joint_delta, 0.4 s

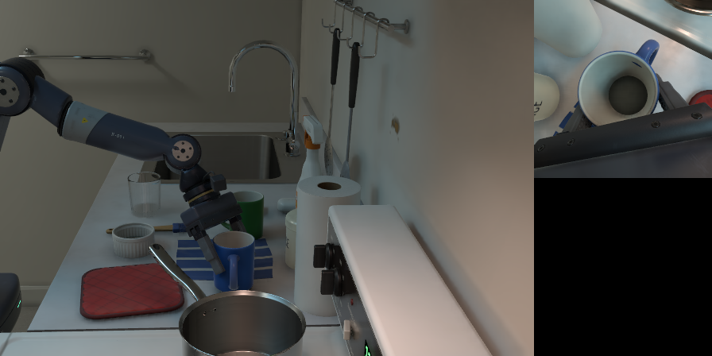R joints 5 37 70 -29 47 -127, 663 -129 64, 43 -40 -81, -67 -74 0, 77. Torso joints 420. Camera 651 -1252 624, 6 94 -33, 100 -6 2

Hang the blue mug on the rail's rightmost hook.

R499497499501503498490 T543
